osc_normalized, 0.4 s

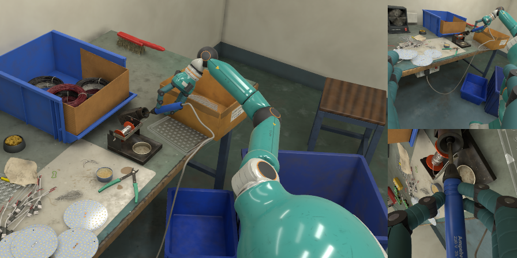R 222 -724 159, 67 15 -73, -73 -6 -68, 15, tips 0 -16 144, 12 15 146, -12 17 146. L 360 120 294, 9 -99 -13, -99 -11 11, 126, tips 0 75 145, 12 -74 147, -12 -74 147. Camera 533 622 1137, -24 -75 -61, -97 25 8

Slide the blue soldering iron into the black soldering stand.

[0.138, -0.140, -0.128, 0.000, 0.000, 0.000, 0.99, 0.000, 0.000, 0.000, 0.000, 0.000, 0.000, 0.000, 0.000, 0.000, 0.000, 0.000, 0.000, 0.000, 0.000, 0.000, -1.00, 0.000, 0.000, 0.000, 0.000, 0.000, 0.000, 0.000, 0.000, 0.000]
